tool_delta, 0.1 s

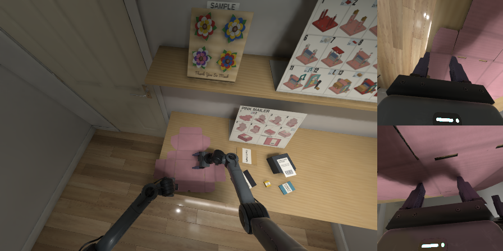R 43 924 180, -65 76 2, -3 0 -100, 80. L -104 887 15, 0 100 3, 3 -3 100, 50. Base. Head 0 63. Camera 945, 0 89 45, 100 0 0

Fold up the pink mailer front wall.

R505504509500501500501 L464485511 B500500500
